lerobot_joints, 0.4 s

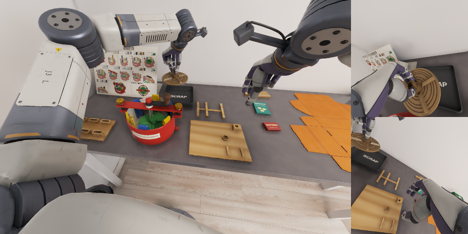R joints 109 35 -76 116 79 -99 78, 482 -85 263, 0 0 -100, 100 1 0, 48, tips 15 15 124, 24 78 125, 6 78 125, -10 40 66, -21 39 60. L joints 116 27 -112 73 78 -89 90, 684 234 204, -1 0 -100, -66 -75 1, 15, tips 15 -30 124, 24 -60 125, 6 -61 125, -10 -42 56, -22 -42 51. Torso joints 629. Base. Camera 125 27 481, 64 23 -73, 34 -94 0
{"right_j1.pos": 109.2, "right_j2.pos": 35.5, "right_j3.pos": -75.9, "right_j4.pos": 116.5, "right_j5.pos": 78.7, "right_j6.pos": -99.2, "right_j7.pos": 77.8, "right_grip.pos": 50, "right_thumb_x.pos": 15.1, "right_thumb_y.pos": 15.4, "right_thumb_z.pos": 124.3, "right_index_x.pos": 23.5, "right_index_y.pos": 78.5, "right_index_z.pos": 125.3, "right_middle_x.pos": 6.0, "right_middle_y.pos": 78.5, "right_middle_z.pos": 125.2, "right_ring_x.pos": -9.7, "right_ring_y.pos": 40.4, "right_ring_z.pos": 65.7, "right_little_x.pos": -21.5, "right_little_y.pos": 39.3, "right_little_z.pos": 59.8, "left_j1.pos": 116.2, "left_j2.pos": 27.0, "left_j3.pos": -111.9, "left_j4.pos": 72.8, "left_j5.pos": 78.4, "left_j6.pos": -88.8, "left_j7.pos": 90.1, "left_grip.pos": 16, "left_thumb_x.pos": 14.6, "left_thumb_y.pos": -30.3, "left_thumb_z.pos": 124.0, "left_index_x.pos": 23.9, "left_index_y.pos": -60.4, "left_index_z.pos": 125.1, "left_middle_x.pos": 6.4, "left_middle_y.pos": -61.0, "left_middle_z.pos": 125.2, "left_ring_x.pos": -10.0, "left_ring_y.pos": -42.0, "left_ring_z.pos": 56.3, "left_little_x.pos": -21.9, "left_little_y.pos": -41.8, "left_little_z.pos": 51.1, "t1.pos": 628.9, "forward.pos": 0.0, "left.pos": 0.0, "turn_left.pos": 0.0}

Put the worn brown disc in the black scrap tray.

{"right_j1.pos": 109.3, "right_j2.pos": 35.5, "right_j3.pos": -75.9, "right_j4.pos": 116.6, "right_j5.pos": 78.8, "right_j6.pos": -99.2, "right_j7.pos": 77.9, "right_grip.pos": 50, "right_thumb_x.pos": 15.2, "right_thumb_y.pos": 15.3, "right_thumb_z.pos": 124.3, "right_index_x.pos": 23.5, "right_index_y.pos": 78.3, "right_index_z.pos": 125.3, "right_middle_x.pos": 6.0, "right_middle_y.pos": 78.5, "right_middle_z.pos": 125.1, "right_ring_x.pos": -9.9, "right_ring_y.pos": 40.2, "right_ring_z.pos": 65.3, "right_little_x.pos": -20.8, "right_little_y.pos": 39.1, "right_little_z.pos": 59.3, "left_j1.pos": 105.1, "left_j2.pos": 26.6, "left_j3.pos": -108.1, "left_j4.pos": 61.6, "left_j5.pos": 75.2, "left_j6.pos": -66.2, "left_j7.pos": 61.0, "left_grip.pos": 0, "left_thumb_x.pos": 16.0, "left_thumb_y.pos": -43.3, "left_thumb_z.pos": 120.2, "left_index_x.pos": 22.8, "left_index_y.pos": -53.6, "left_index_z.pos": 122.9, "left_middle_x.pos": 5.5, "left_middle_y.pos": -55.1, "left_middle_z.pos": 123.0, "left_ring_x.pos": -10.5, "left_ring_y.pos": -41.5, "left_ring_z.pos": 57.0, "left_little_x.pos": -21.5, "left_little_y.pos": -41.9, "left_little_z.pos": 51.0, "t1.pos": 629.0, "forward.pos": 0.0, "left.pos": 0.1, "turn_left.pos": 0.0}
